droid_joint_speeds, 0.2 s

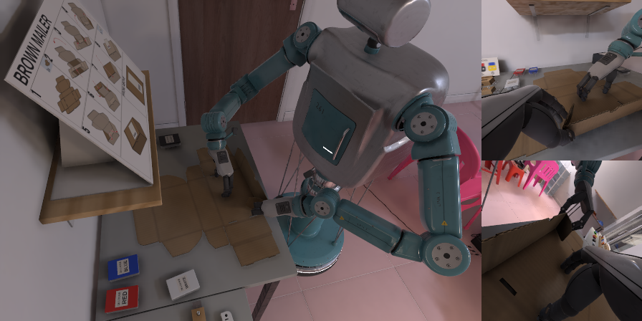R joints 41 26 -44 95 63 -69 -47, 475 -74 16, 12 1 -99, 9 100 2, 79, tips 15 0 125, 20 95 125, 4 93 125. L joints 35 52 -61 125 26 -41 79, 403 82 51, -8 -61 -79, -99 13 0, 23, tips 14 -28 125, 21 -64 125, 4 -66 125. Torso joints 281. Base. Camera 776 473 822, -38 -56 -73, -87 48 9

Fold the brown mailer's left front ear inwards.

[0.00, 0.00, 0.00, 0.00, 0.00, 0.00, 0.00, 0.19, 0.000, 0.000, 0.000, 0.000, 0.000, 0.000, 0.000, 0.000, 0.000, 0.02, -0.11, -0.01, -0.03, -0.04, -0.08, 0.01, 0.76, -0.001, 0.022, -0.004, -0.004, -0.020, 0.000, 0.000, 0.016, 0.000, 0.000, 0.000, 0.000, 0.00]
